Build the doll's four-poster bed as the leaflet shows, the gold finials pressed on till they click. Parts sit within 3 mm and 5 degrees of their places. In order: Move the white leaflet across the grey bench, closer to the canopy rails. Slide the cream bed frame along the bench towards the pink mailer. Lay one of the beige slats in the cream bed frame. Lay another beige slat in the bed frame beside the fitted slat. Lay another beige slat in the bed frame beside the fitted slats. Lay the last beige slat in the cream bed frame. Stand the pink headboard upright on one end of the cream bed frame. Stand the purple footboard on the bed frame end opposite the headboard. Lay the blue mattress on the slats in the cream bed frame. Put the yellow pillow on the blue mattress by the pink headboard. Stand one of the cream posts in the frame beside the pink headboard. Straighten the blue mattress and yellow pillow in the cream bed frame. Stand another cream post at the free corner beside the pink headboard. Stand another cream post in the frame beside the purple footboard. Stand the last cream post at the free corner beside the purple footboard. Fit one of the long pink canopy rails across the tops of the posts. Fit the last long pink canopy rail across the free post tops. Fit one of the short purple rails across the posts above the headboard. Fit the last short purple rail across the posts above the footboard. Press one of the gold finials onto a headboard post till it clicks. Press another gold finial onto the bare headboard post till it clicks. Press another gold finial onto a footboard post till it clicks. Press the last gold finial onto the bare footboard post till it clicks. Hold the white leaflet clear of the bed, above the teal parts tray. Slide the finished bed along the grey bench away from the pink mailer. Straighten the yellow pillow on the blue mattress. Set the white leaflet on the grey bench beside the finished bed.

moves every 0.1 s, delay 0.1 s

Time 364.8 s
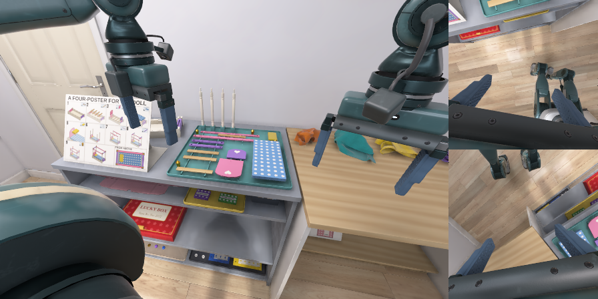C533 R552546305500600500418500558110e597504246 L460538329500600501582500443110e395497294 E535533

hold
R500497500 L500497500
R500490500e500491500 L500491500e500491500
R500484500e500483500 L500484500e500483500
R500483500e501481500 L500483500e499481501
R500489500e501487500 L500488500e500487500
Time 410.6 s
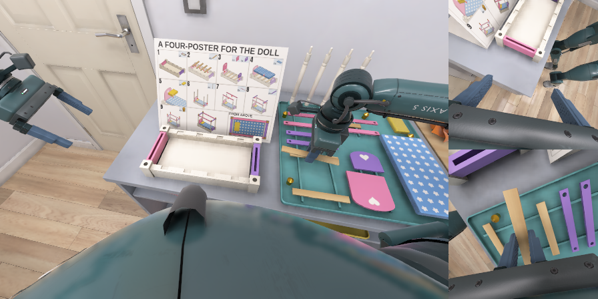C552 R552597324501600500538500592019e617533289 L403577332557582503506500400108e367529255 E491552

R452492506501519501500
R453493506501519501500
R452494506500519501500e465498534
R452495507500519501500e462498532
R453496507500519500500e461498529
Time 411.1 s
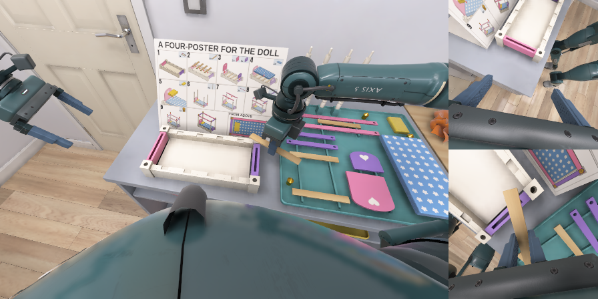C552 R527594328501600500568500574019e599533308 L403577332557582503506500400108e367529255 E491552

R452498506500519500500
R452499506501519500500
R453500506501518501500
R453502506501518501500
R453504506500519501500
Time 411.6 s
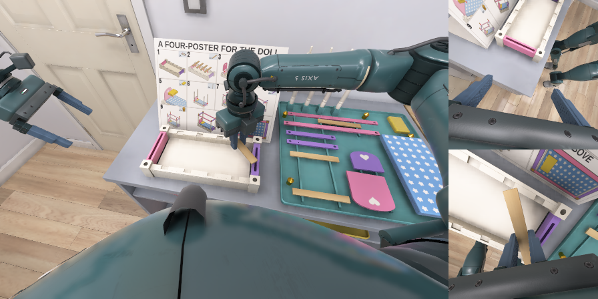C552 R502593331501600500589499546019e575533320 L403577332557582503506500400108e367529255 E491552

R453506506500519501500
R453507506501519500500
R453507507501518500500
R454508506500518501500
R453509506500519501500
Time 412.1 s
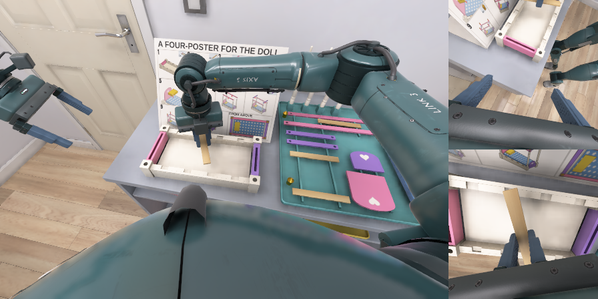C552 R479597334501600500599499517019e555536323 L403577332557582503506500400108e367529255 E491552

R454509506501518500500
R457511506501517500500
R463513505501515501500
R476515503501510501500
R490516502
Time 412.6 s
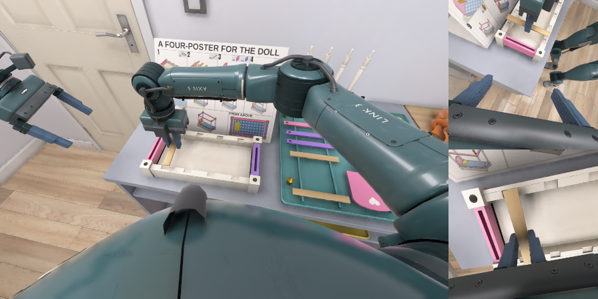C552 R457602337500600500599500486019e531540319 L403577332557582503506500400108e367529255 E491552

R498511501500501500500
R500504501
hold
hold
R501504500
R501507500499500500500
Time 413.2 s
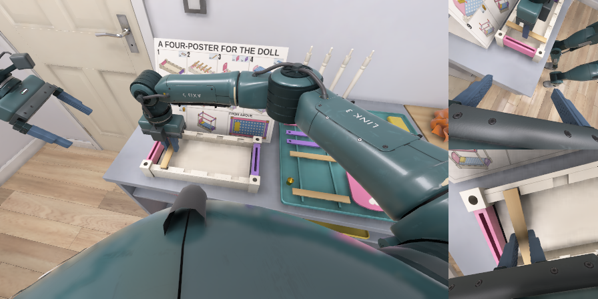C552 R455606337500600500599500484019e527542318 L403577332557582503506500400108e367529255 E491552

R501508500
R500507500
hold
R500502500
hold
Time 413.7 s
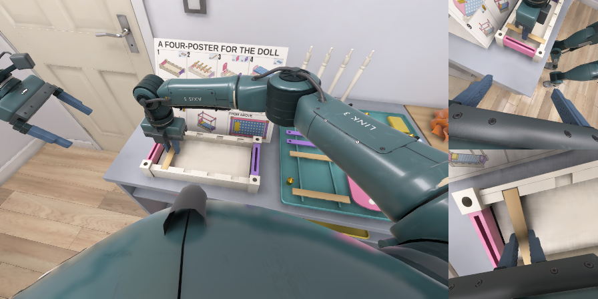C552 R456609337500600499599500484019e527544318 L403577332557582504506500400108e367529255 E491552

hold
R500502500500500500511
hold
hold
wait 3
R502490500500499500500
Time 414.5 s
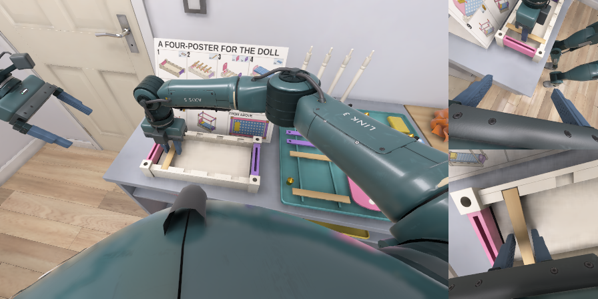C552 R456610337500600499599500484030e527544318 L403577332557582503506500400108e367529255 E491552

R506481500500497500500
R521481500500492500500
R536487500500486500500
R546490500500483500500
R548491499500481500500
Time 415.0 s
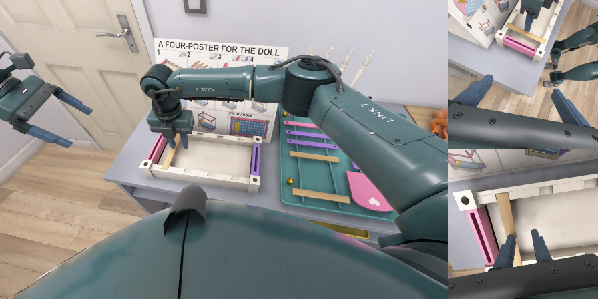C552 R467602337500600499600500499030e542539322 L403577332557582503506500400108e367529255 E491552

R549491499500481500500
R550492499499481500500
R550493499499481500500
R549494500500480499500
R549495500500480499500e544490491
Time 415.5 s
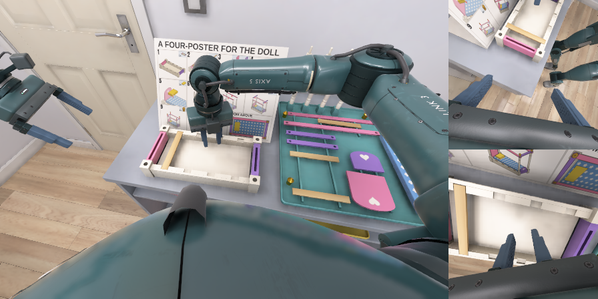C552 R493598336500600500594500533030e569536321 L403577332557582503506500400108e367529255 E491552

R549497499499481499500
R549498498499482500500
R549499499500481500500
R550501499500481500500
R549503499500481499503
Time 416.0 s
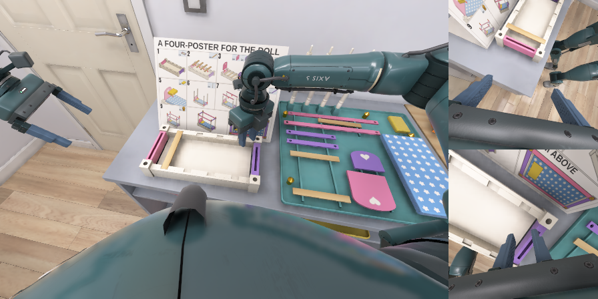C552 R519596336500600500576500565030e593533312 L403576332557582504506500400108e367529255 E491552

R549505499500481499500
R550506499500481499500
R550507499499481500500
R549508499499481500500e530498469
R549508499500480499500e528496468
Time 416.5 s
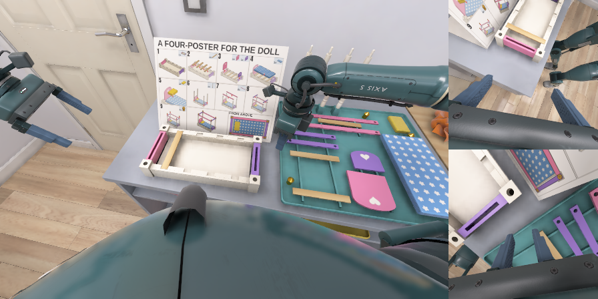C552 R546599335500600500550500587033e611533296 L403576332557582503506500400108e367529255 E491552

R549508499500480499500
R547510499500482500500
R542512499500484500500
R528515499500489500500
R513517499500495499500
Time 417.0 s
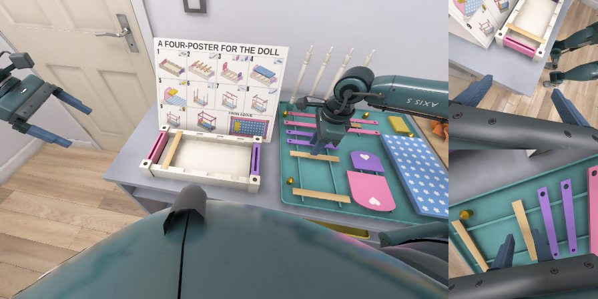C552 R568604335500600500521500598033e620534283 L403577332557582503506500400108e367529255 E491552

R503511500
hold
R500500500500500500500
hold
hold
R500506501
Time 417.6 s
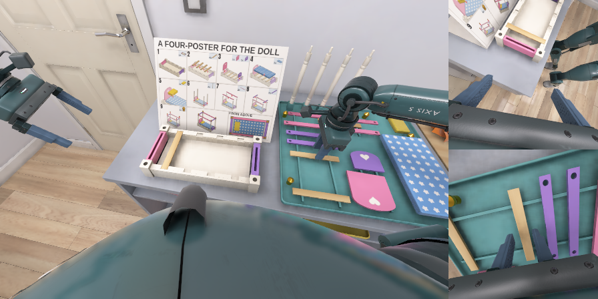C552 R571608334500600500517500599033e621535282 L403577332557582503506500400108e367529255 E491552

R499512501500500501500
R499513500
R500511500
R500510500
R500509500
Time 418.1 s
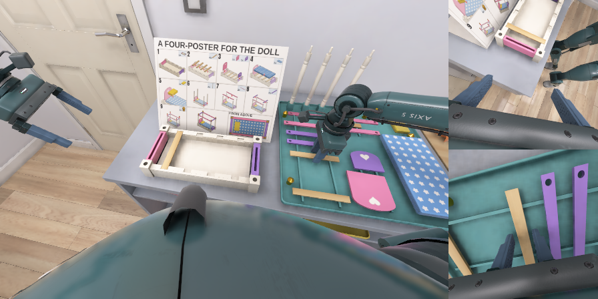C552 R571614335499600500517500599033e620536283 L403576332557582503506500400108e367529255 E491552

R500506500
R500502500
hold
R500499500500500500467
hold
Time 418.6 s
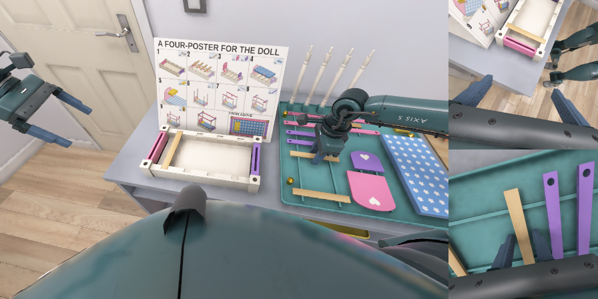C552 R571616335499600500517500599032e620537283 L403577332557582503506500400108e367529255 E491552

hold
hold
hold
hold
R500491500
R499482500
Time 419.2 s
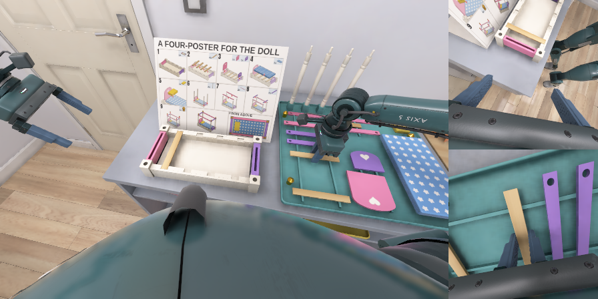C552 R571614335499600500517500599019e620536283 L403577332557582503506500400108e367529255 E491552

R495477500500502500500
R489477500500505500500
R479481501500510500500
R469485500500514500500e489494519
R462488500500517500500e485495524
